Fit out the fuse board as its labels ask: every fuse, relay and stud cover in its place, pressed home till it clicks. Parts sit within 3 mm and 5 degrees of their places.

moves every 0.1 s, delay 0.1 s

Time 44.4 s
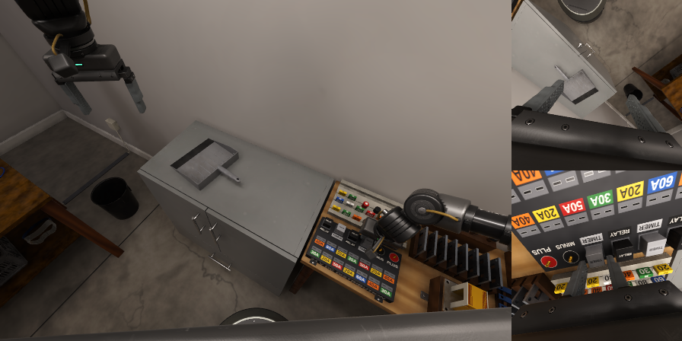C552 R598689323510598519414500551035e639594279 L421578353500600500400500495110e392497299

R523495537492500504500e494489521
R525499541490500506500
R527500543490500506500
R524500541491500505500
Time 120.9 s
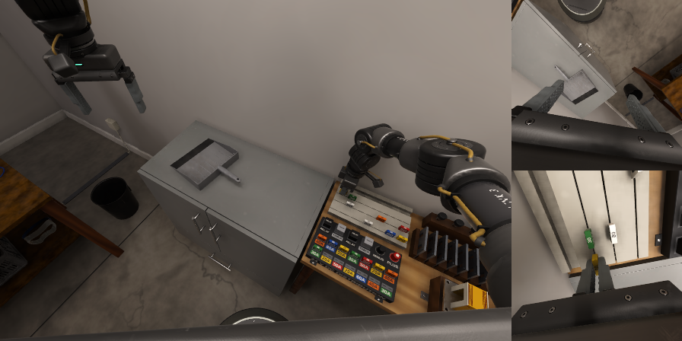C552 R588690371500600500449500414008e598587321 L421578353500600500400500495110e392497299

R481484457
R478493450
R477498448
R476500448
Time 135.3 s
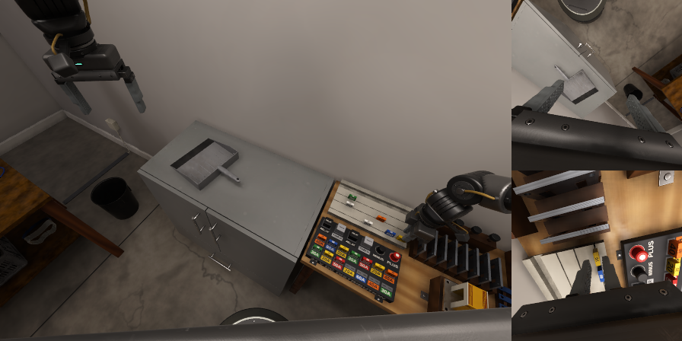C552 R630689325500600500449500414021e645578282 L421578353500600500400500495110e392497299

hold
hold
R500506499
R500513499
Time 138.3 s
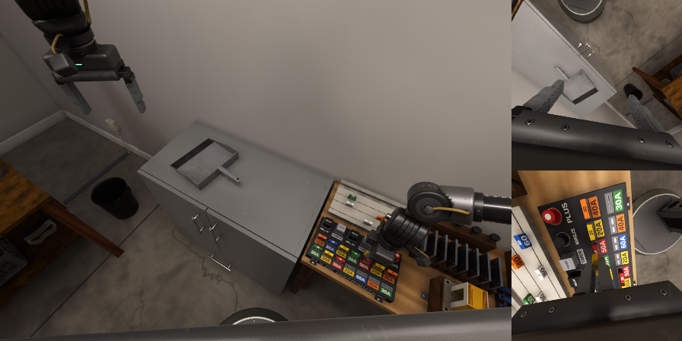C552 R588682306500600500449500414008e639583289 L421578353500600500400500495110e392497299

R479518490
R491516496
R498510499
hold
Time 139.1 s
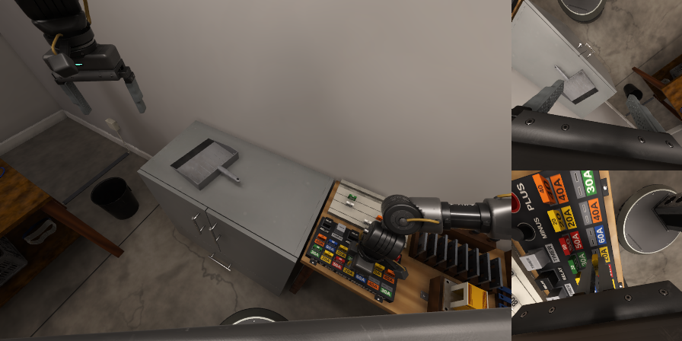C552 R578690301500600500449500414008e632591293 L421578353500600500400500495110e392497299

R500506499
R500507500
R500509500
R500512500
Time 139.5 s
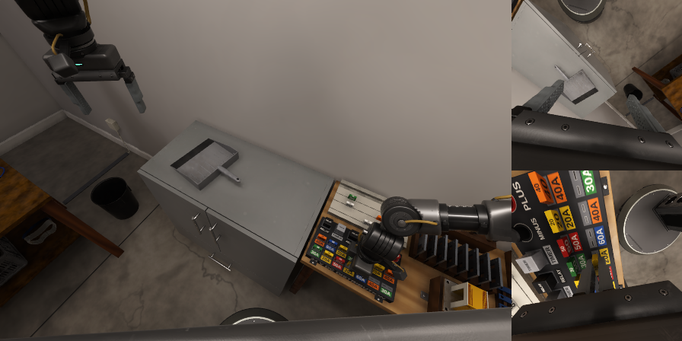C552 R578692301500600500449500414008e632592292 L421578353500600500400500495110e392497299

R500514500
R500515500
R500512500
R500511500
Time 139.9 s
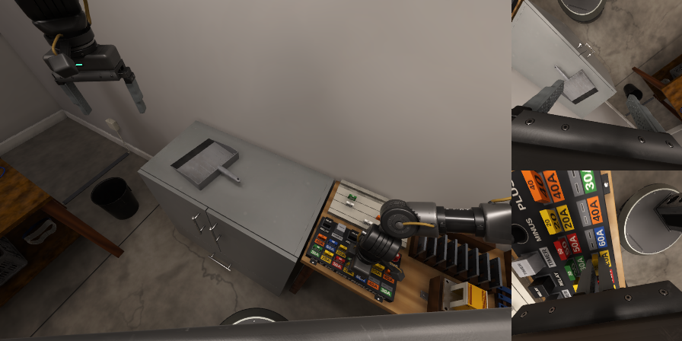C552 R578694302500600500449500414008e632594292 L421578354500600500400500495110e392497300

R500506500
R500500500
R500499500
hold
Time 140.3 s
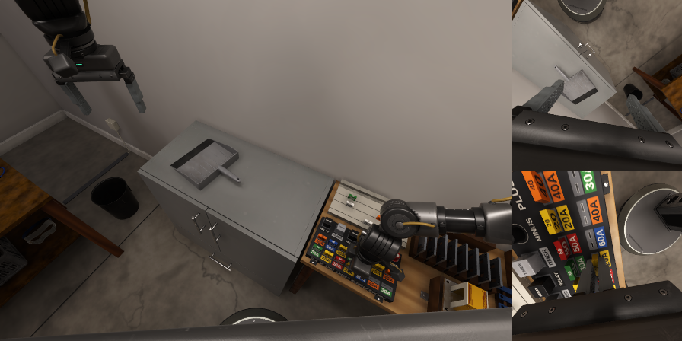C552 R578694301500600500449500414008e632594292 L421578353500600500400500495110e392497299

hold
hold
hold
R500498500500500500510
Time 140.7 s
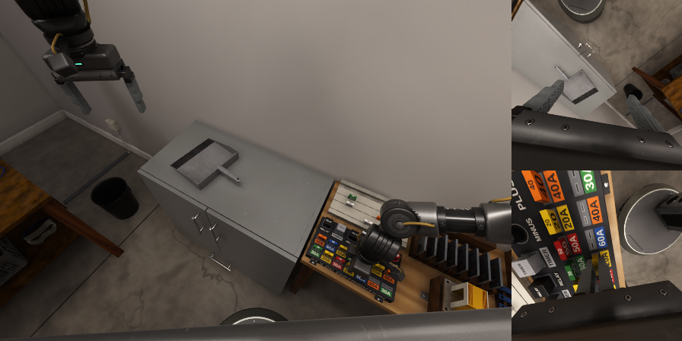C552 R578694301500600500449500414008e631594292 L421578353500600500400500495110e392497299

hold
hold
hold
R500496500
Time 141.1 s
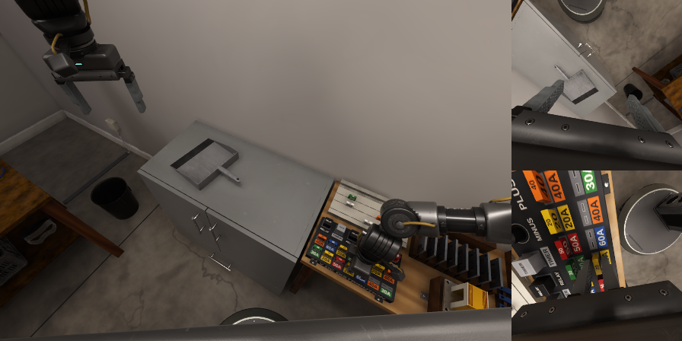C552 R578694301500600500449500414018e631593292 L421578353500600500400500495110e392497299

R500489500
R503480502
R508474505
R518477512500500500503
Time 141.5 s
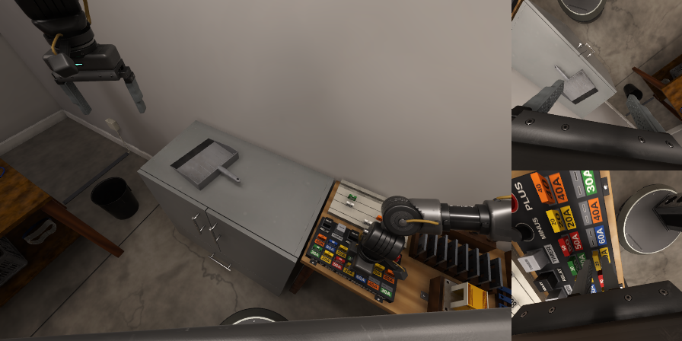C552 R578689301500600500449500414018e632591292 L421578353500600500400500495110e392497299

R531487520e516478492
R540495526e517479489
R544499529
R544500530
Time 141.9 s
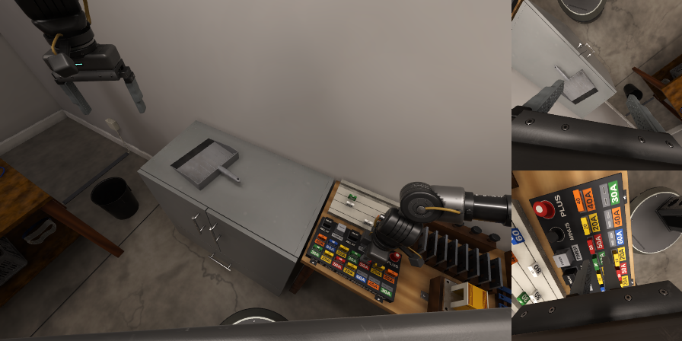C552 R589683308500600500449500414021e639583290 L421578353500600500400500495110e392497299

R543500529
R543500529
R543500528
R540503527
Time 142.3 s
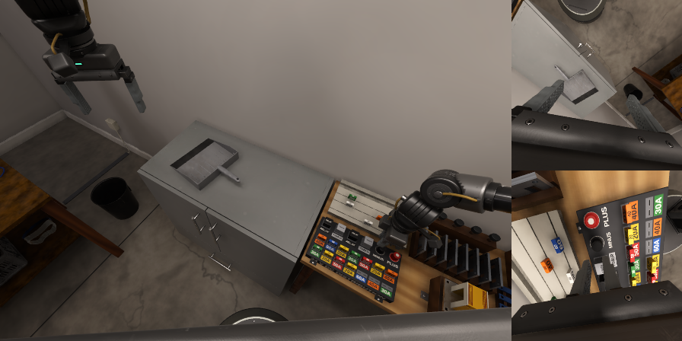C552 R606683320500600499449499414021e643578286 L421578353500600500400500495110e392497299

R535508523
R525513517
R513515508
R503512503
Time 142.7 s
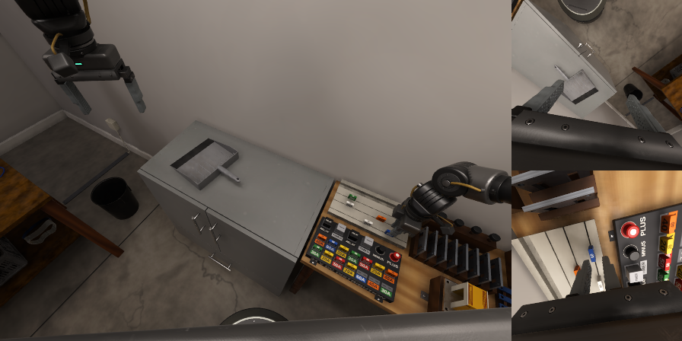C552 R620686329499600500449499414021e642578287 L421578353500600500400500495110e392497299

hold
R500501499
hold
hold
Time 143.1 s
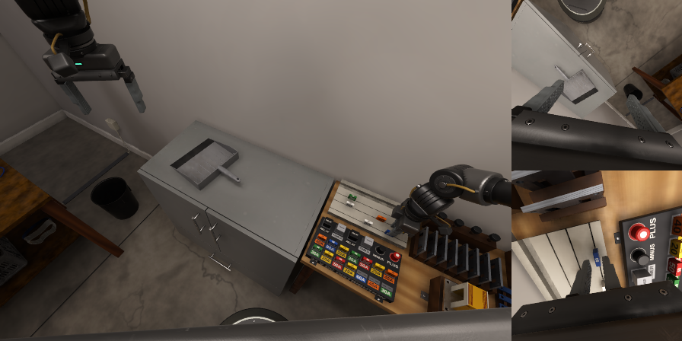C552 R621689330500600500449500414021e641580287 L421578353500600500400500495110e392497299

R500507500
R500513500e495505505
R499516499
R500514500
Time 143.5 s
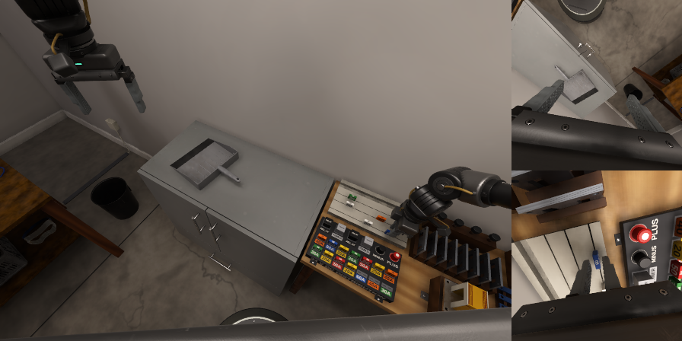C552 R621692330500600500449500414021e640581288 L421578353500600500400500495110e392497299

R500509499
hold
hold
R500500500500500500479
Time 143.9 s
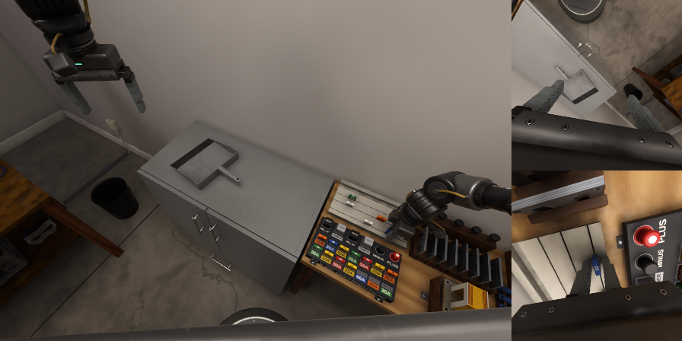C552 R621695330500600500449500414021e639583289 L421578353500600500400500495110e392497299

R500500500
hold
hold
hold
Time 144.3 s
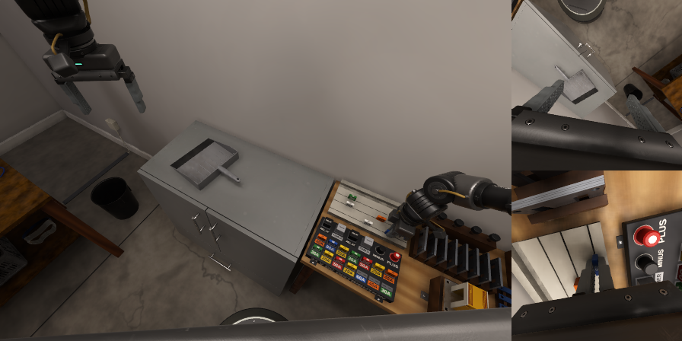C552 R621695330500600500449500414008e639583289 L421578353500600500400500495110e392497299

hold
R500498500
R500491500
R498481499
R492472492
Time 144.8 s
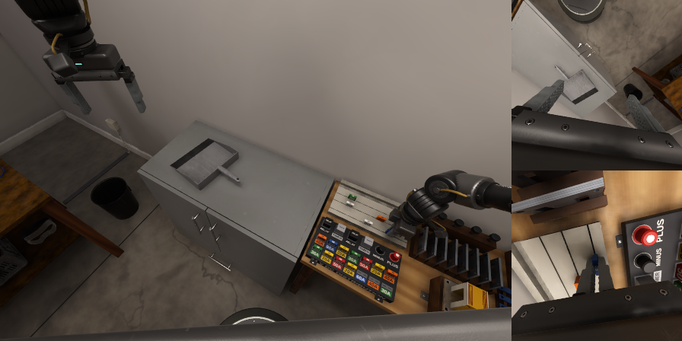C552 R621693330500600500449500414008e639582289 L421578353500600500400500495110e392497299

R484469484
R473476473
R464485465
R459494460
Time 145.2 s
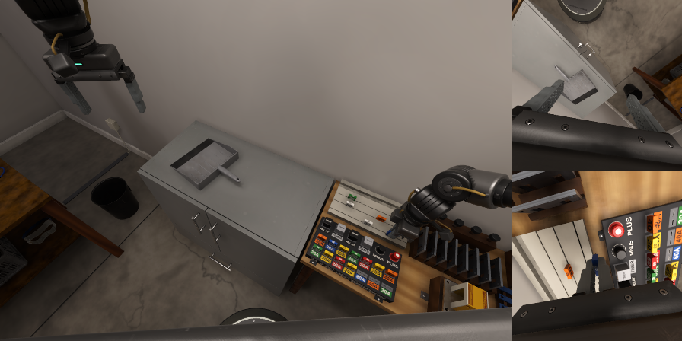C552 R613683322500600500449500414008e644577285 L421578353500600500400500495110e392497299

R458498459
R458501459e495509503
R459503460e492512507
R463509465
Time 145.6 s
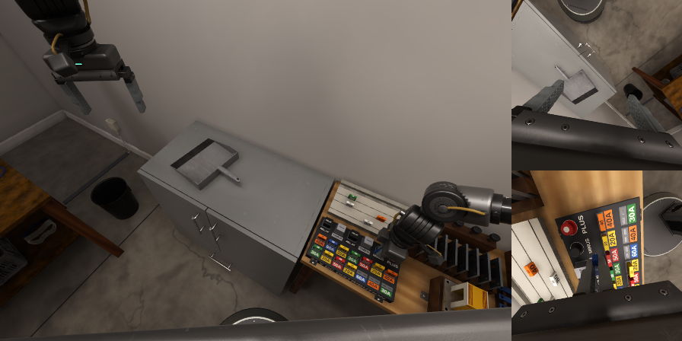C552 R597682306500600500449500414008e644579283 L421578353500600500400500495110e392497299

R470514472
R482517483
R492517492
R498511497
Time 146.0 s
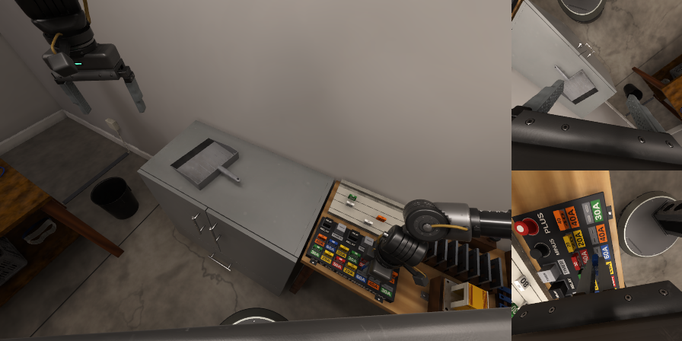C552 R587687296500600500449500414008e640586286 L421578353500600500400500495110e392497299

hold
R500500500
hold
hold
R500502500
